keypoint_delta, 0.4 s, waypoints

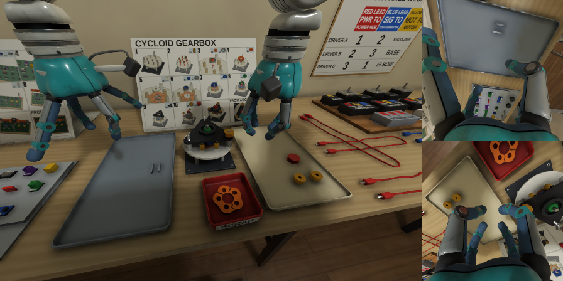R 107 161 248, 0 100 1, -34 -1 94, 33, tips 0 -23 123, 23 0 123, 0 23 123, -23 0 123. L -215 154 232, -1 100 0, 91 1 -42, 62, tips 0 37 123, 96 0 108, 0 -38 123, -95 0 110. Base. Head -10 38. Camera 285, 0 62 79, 100 0 0

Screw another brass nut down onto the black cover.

R559541474519499519480499480t500500499i501500500m500500500r500500501 L500500500497499501505499498t500500500i500500500m500500500r498500498 B500500500
